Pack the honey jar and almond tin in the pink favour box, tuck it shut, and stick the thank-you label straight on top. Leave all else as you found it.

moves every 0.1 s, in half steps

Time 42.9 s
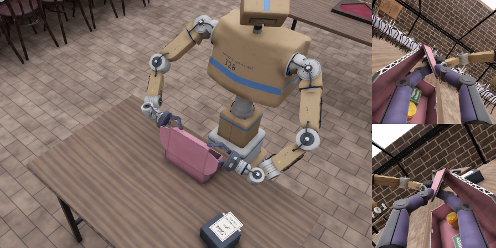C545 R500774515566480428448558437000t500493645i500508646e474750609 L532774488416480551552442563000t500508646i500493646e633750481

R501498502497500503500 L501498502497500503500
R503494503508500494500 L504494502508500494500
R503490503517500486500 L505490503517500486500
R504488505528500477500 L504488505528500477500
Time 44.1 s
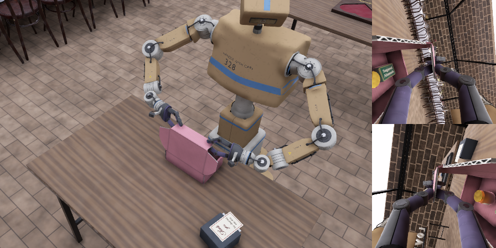C545 R500768515560497420493599490000t500494645i500507645e463736620 L532768489410497543507401509000t500507646i500493646e645739474

R495474497546500465500e485468504 L498474494545500463500
R495476497543498467500e490474503 L496476495542500466500
R495478497539500468500t500511495i500485493e492476499 L498476494537500470500t500488494i500516492
R496482498528500477500t500504498i500495498e495482497 L499482496528502477500t500496498i500506498
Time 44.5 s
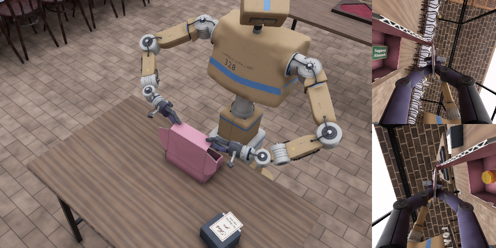C545 R499764514560506421518596521000t500493645i500507646e460730621 L532764487410507543483404479000t500507646i500493646e647733472

R497488500519500485500t500499500i500501500 L499486498520502484500t500501500i500499500
R500492500511500491500t500497500i500503500 L500492500511500491500t500503500i500497500
Rt500495500i500505500 Lt500505500i500495500
Rt500491500i500509500 Lt500510500i500491500
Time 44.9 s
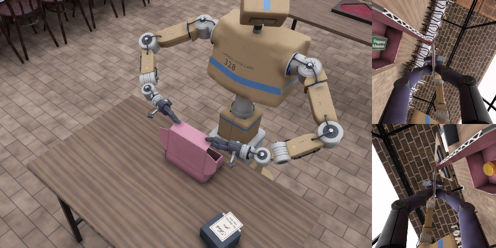C545 R498762513561509421525592530004t500490646i500511646e460728622 L531762487411510544475408469004t500511646i500490646e647732471

R499496506t500493500i500506500 L506496501t500506500i500494500
R487492519503498497500t500494500i500506500 L519492492503500497500t500506500i500494500
R473490530508500494500t500495500i500505500 L535490479508500494500t500505500i500494500
R459490539517500489500t500496500 L546492468515500487500
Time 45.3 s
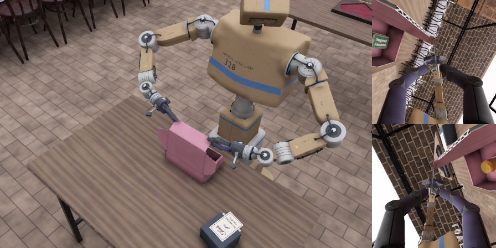C545 R495762517561510421527591533020t500481646i500518646e459727625 L535762485411510544473409467020t500519646i500482646e650730471

R452498536527500483500 L547498459524500478500
R449510523538502474500 L534508457533498468500
R451522509547504469500 L520522455540496460500
R454526501552504468500 L510528456541496456500
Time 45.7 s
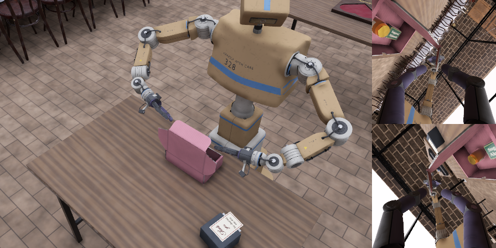C545 R485764522562519424542573553025t500479646i500521646e458723627 L542764475413519546456427448026t500522646i500479647e652727470

R454528501553504467500 L510530456543496455500
R454528501553504467500 L510528456543496455500
R456528503553504470500 L511528457541496456500
R457526501550504472500 L510526458538496458500
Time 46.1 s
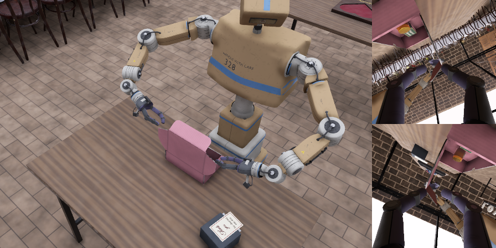C545 R475771522567531432558536573025t500479646i500521646e458722618 L544771466420531552440464429026t500522646i500479647e642724468

R462524500545504473500 L509524464535496461500
R470518501535504479500 L507518474527498470500
R481512502524502485500 L505510481519498479500
R493504504 L504502492508498488500
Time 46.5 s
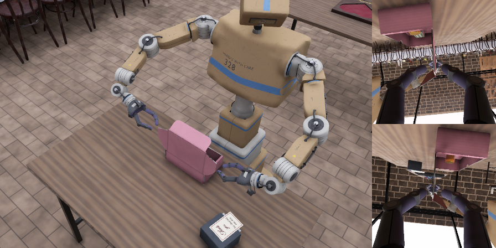C545 R468776522571537439563505577025t500479646i500521646e461722606 L545776459427537557437495423026t500522646i500479647e628722468

R501498502504500499500 L503498500502500496500
hold
hold
R518504493497502503500 L489506514498500501500
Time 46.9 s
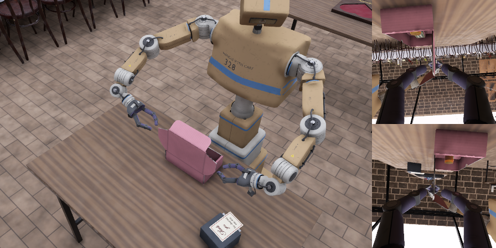C545 R468776522571537440563503577025t500479646i500521646e462721604 L546776458427537558437497423026t500522646i500479647e627722468

R533512483495504504500 L476514525497502503500t500499500i500501500
R538514480t500504499i500495499 L472514528497502503500t500496499i500506499
R535514479498502501500t500504500i500497500 L473512527t500495500i500505500
R530512480i500497501 L478510523498500501500t500495500i500505500
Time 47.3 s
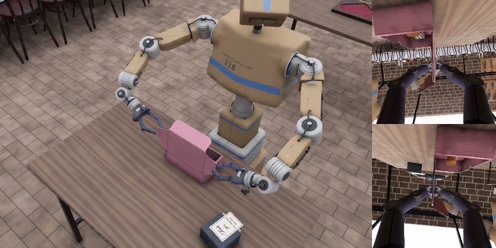C545 R473779518569537438565506576021t500481645i500519646e462724605 L541779462428537558436495424021t500519646i500482646e624724469

R526508484t500503501i500497501 L481508521t500496500i500504500
R516504492t500504500i500496500 L489504514t500495500i500504500
Rt500505500i500495500 Lt500495500i500504500
Rt500505500i500495500 Lt500496500i500504500
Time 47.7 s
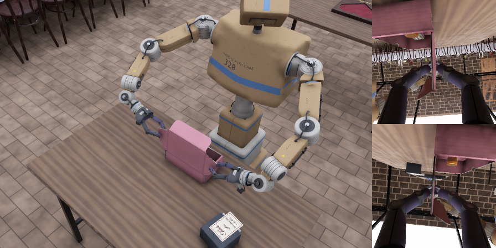C545 R477781515569537438565506576013t500485646i500515646e463726604 L537781465428537558436494424010t500513646i500486646e623726470

Rt500504500i500495500 Lt500495500i500504500
R501496502t500505500i500495500 Lt500495500i500504500
R503496503500502500500t500499500i500495500 L503496503500498500500t500495500i500505500
R505498503500510500500t500499500i500495500 L504498505500490500500t500499500i500502500
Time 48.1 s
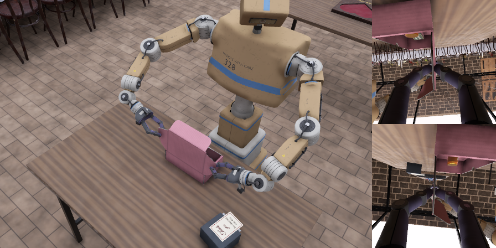C545 R477781515569537438565506576002t500490646i500509647e463726604 L537781465427537558436494423001t500507646i500490647e623726470

R508498506500518500500t500501500i500499500 L505498509500482500500t500495497i500510495
R510498510499528498500t500509497i500492496 L509498514501470502500t500489493i500518490
R512498511499538498500t500515494i500484491 L510498515501462502500t500485492i500522488
R512496511499544498500t500517492i500478487 L509498514501456502500
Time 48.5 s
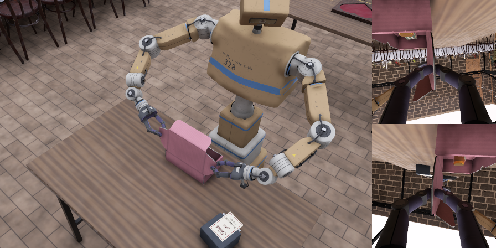C545 R479782515556537426579506562000t500491646i500506646e461729618 L538781467417537543452494412000t500507645i500493645e640732470

R512496511497546497500i500479488 L509498514503454503500
R513498510496546498500i500479488e507524559 L508498516503452503500
R518498509496546498500e508520545 L508498519501452504500t500485492
R522498511494546499500 L508498522499452506500
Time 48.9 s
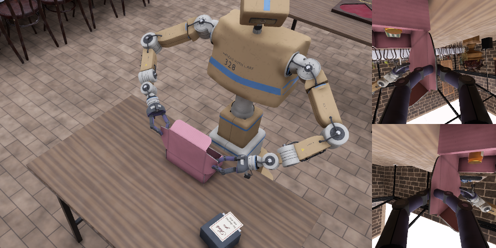C545 R480782517529535411594506533000t500491646i500506645e462734632 L539782469407535513484495401000t500507645i500493645e656739476

R523498509494546499500 L505498525499452506500
R523498509494546499500 L503500526499452506500
R525500508494546499500 L502500527501454507500
R531502506492548499500 L501502533499452508500i500519490e484566544
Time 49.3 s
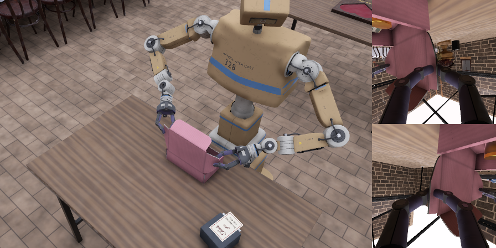C545 R484782519498532405600506500000t500491646i500505645e466742636 L540781473407532481518495402000t500508646i500493645e661747483

R537502504490546500500 L496502537498454510500e468582559
R545504502490544498500 L491504543498454510500
R550508498491544495500t500517491i500480490 L489508550502454512500
R552512497489540486500 L486512553511458514500
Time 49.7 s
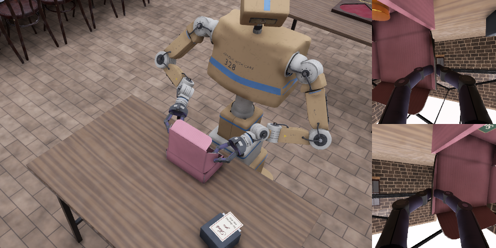C545 R491783519468527409595502468000t500492646i500505645e482762629 L539782480417526451550498413000t500507645i500493645e652766499

R553518498491532479500 L485518551520466512500
R544534510501514479500 L500534547522486505500
R534550526510496481500 L516548541521504494500
R522548526514488489500t500514493i500478487e472486526 L520546528514514489500
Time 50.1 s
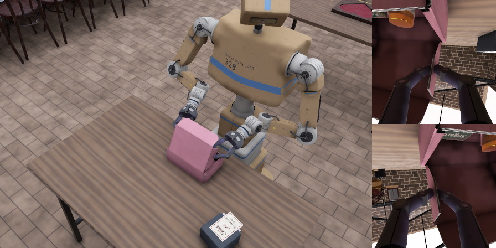C545 R499789523462532413589487456000t500493645i500507646e495770628 L541789489422532445560513421000t500506645i500492646e648773512

R511534517513486497500 L513534515507514489500
R505516506 L505516506502508493500
R504506502
hold
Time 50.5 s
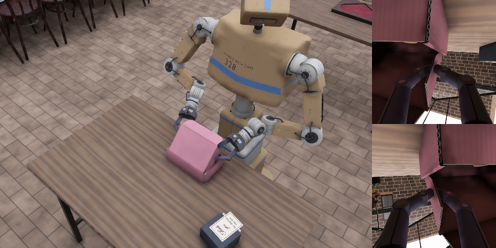C545 R501794525467537413591488460000t500493645i500507646e491768630 L543794490421537451556512418000t500506645i500492646e651771510

hold
Rt500511495i500482491
Rt500504498i500494497
R503498497t500499500i500501500
Rt500497500i500503500
Rt500495500i500505500 L500498503500502500500
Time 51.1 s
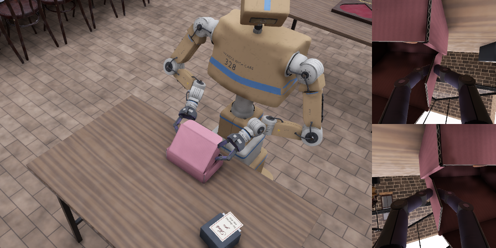C545 R501794525467537413591488461002t500490645i500509647e491768630 L543794490421537451556512418000t500506645i500492646e651771509

R503498497500498500500t500494501i500506500
Rt500494501
hold
Rt500499500
Rt500501500
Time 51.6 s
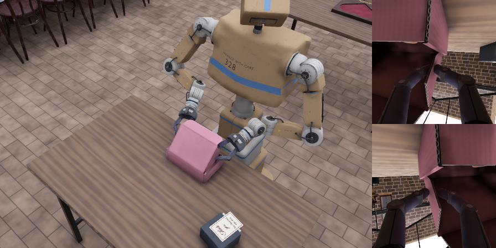C545 R501794524468538413592488461014t500484646i500514647e490768630 L543794490421537452556512418000t500506645i500492646e652771509

R504498505t500499500i500502500
R514502517
R522506534500498500500t500497500i500503500
R509504549504488499500
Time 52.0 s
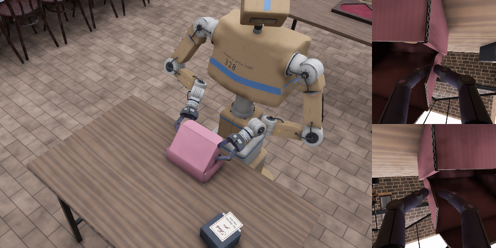C545 R503795528469538413592488462017t500483646i500516647e492769632 L543794490421537452556512418000t500506645i500492646e652771509

R490496557510474497500t500498500i500503500 Li500521489
R472474548516458497500
R468454534520448499500t500497500i500504500
R474438516524444501500i500503500
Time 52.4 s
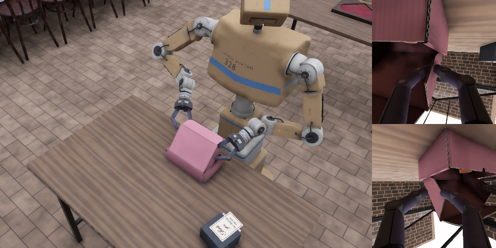C545 R500790536492546412599490486022t500480646i500519647e471748643 L543794491421537452556512418000t500506644i500492646e652771509

R484432503528444503500t500496500i500504500
R488430495529444504500t500497500
R491432489529444504500t500496500i500504500
R510438474529444507500e472426412
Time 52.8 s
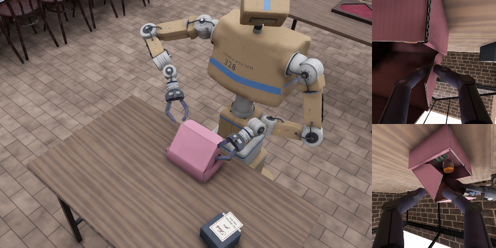C545 R499777536524561425597492524031t500476646i500523647e459724639 L543794491421537452556512418000t500506644i500492646e652771509

R533450458527444511500t500496500i500504500e484440376
R557464440524446514500e501452352
R574474429521446514500t500497500i500504500e522458335
R583482424520448515500t500498500e545458334
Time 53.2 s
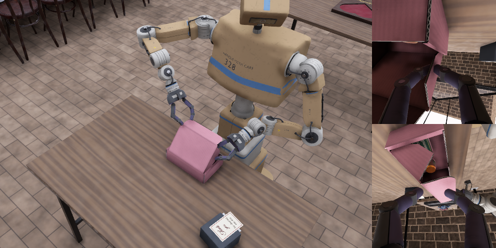C545 R509770525544575450581492559039t500472646i500527647e459713610 L543794491421537452556512418000t500506644i500492646e652771509

R583488427517454515500t500498500e564454347
R577496437512468511500
R569506446506480508500
R560512453 Lt500487494i500522488
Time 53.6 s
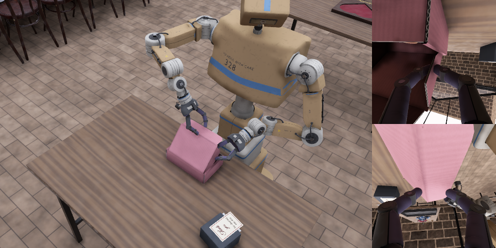C545 R525770511548583470564491576042t500470646i500529647e472707583 L543794491421537452556512418000t500506644i500492646e652772509

R551520461 L497498503t500490496i500517492
R531524478 Lt500497499i500506498
R512526493 Lt500501500i500499500
R503516500 Lt500503500i500497500
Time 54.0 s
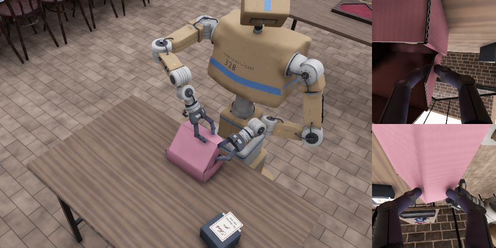C545 R533775505548583470563491577043t500470646i500530647e478709576 L543794491421538452556512418000t500507645i500491647e652771509

R500508503 L499496506t500500499i500501499
R500502503500500500500 L511500517t500501500i500499500
L527504530t500506500i500495500
L546502522506502498500t500510500i500492500
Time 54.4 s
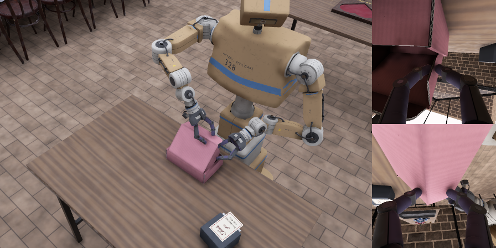C545 R533776505548583470563491577044t500470646i500530647e478710575 L544795492421537452556512418003t500509645i500490646e654772511

L558496504515502493500e550468467
L542494479524504488500t500505501
Ri500499499 L523492458531508485500t500501501
L507492448534508482500
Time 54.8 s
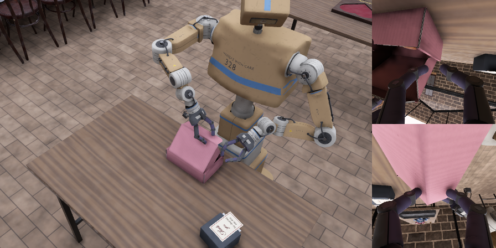C545 R533776505548583470563491577044t500470646i500530647e478710576 L553794490422550462554521418020t500519646i500482646e662761498

L497496448533506481500e487384376
L491500451532504482500e461396398
Ri500498500 L483504444536504478500e442408416
L468510436543506473500e420430436
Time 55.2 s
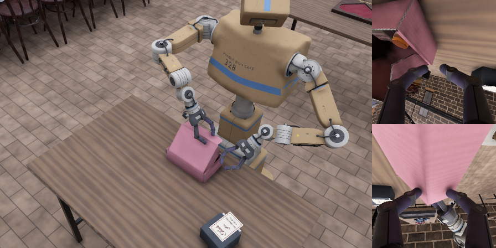C545 R533776505548583470563491577044t500470646i500530646e478710576 L552795481427564475554531422020t500518646i500482646e657741478

L453512427549508468500
Rt500501500 L440516436549508468500
L434516451544508472500
R501500504497500503500 L434516466535506477500e352464499
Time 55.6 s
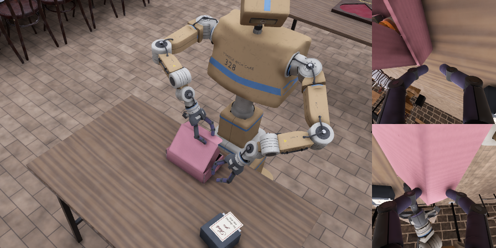C545 R533776505548583470563491577043t500470646i500529646e478710576 L541799468442581503558544432020t500518646i500482646e632733471

R502502506494500505500i500499501 L441516481528504480500e356460514
R504506507491500508500 L446516490521504485500e358462531
R505512509485500513500 L448516509512502490500e379476542
R506516511478500518500 L449514529
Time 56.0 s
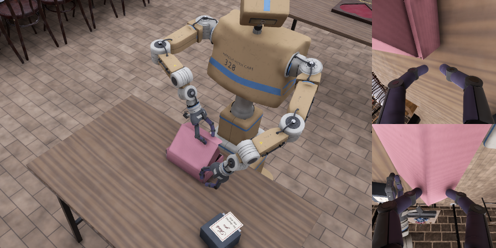C545 R533778505543583465563501578042t500470646i500529647e477711577 L527804465453585523561550439020t500518646i500482646e605726476

R507522512474500522500 L456516544
R510528512471500521500 L466516546
R508532509471500521500 L486510540
R505532506474500522500i500500499 L505502532
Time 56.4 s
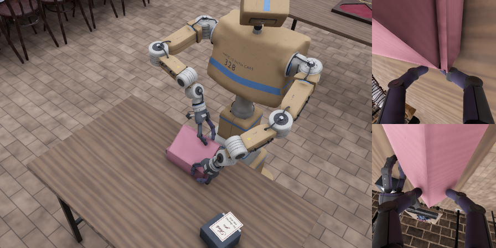C545 R534783507530580449561525575042t500470646i500529647e475716580 L520807474454586522562549439020t500518646i500482646e599728480

R503530503478500518500 L512498518
R500526500483502514500
R495524497489502509500 L504498505
R492524496492500506500 Li500500501
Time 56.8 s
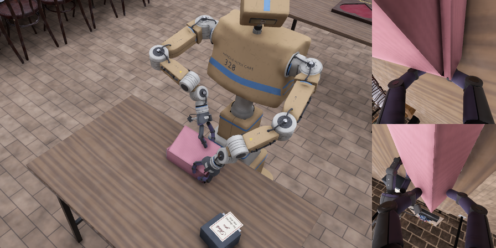C545 R534789506522576439558540571044t500470646i500531646e475722581 L521807475454586522562549439020t500518646i500482646e602729479

R494524499491500508500 Lt500501500
R500520503486502511500
R501516504486502511500t500501500i500499500
R501514504488500510500t500504499i500494499
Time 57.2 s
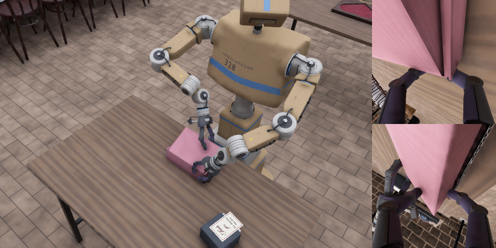C545 R534793506518573434555548568045t500470646i500532646e475727583 L521807475454586522562549439020t500519646i500482647e602729479

R500508503492500506500t500506499i500491499 L504498505
hold
R498500501
Rt500503499i500495499 Lt500499500
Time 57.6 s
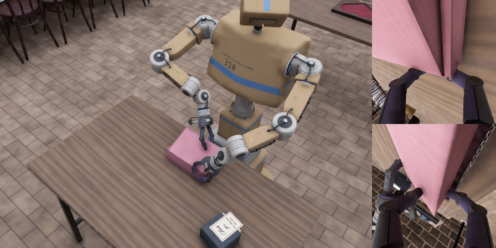C545 R534794507516571431554552566041t500472646i500530646e475728584 L521807475454586522562549439020t500519646i500482647e602729479

Rt500501500i500498500 Li500500499
R502500506505500496500i500499500
R506500511509500492500t500501500 L504496502
R509502514517500486500i500499500 L502484493500498500500
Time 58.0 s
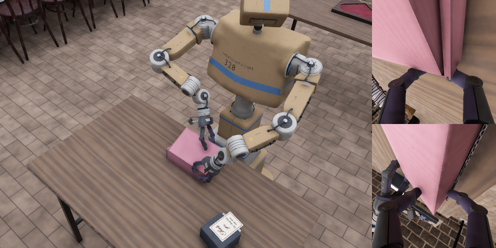C545 R535794508519573434556547568046t500469646i500532646e475728584 L521807475454586522562549439019t500518646i500482646e602729479

R510504515522500482500t500505499i500496499 L502468480501496502500
R509510514528500480500t500509498i500492498 L512446470505490506500
R506514511528500480500 L526432466509484511500
R505516509523500481500t500505499i500496500 L541430461509474514500
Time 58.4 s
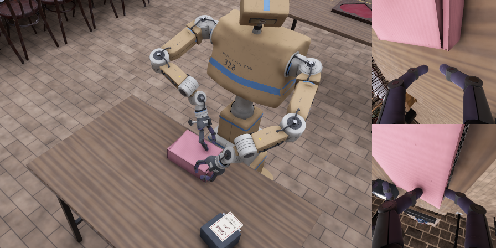C545 R536797510530580448561526575037t500472646i500526645e476726582 L524796468447582521565555447019t500518646i500482646e608726475

R504520507519500485500t500505499 L550436459503464513500t500501500i500499500e600500467
R502524506514500489500t500504500i500500501 L552458460493456511500e600508477
R502520506508500494500t500501500i500501501 L552482465485450507500t500502500i500498500
R501498504505498496500t500503500 L549496468483448504500
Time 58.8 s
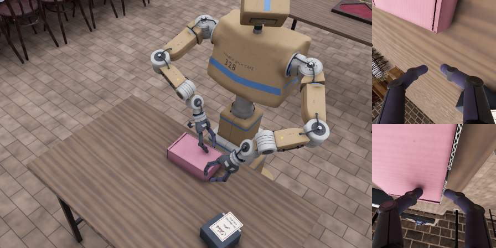C545 R537801511536582455563515577038t500472646i500526646e476728582 L535789459439579497575557468022t500520646i500481646e629728469

R495474504e496476493 L549500468481446502500t500502500
R476454502503500497500t500500501i500501500 L552500465481446505500
R448452506505500493500t500502500i500497500 L556500462482446510500i500499500
R422456509508500488500t500504499i500494499 L566502454491452523500
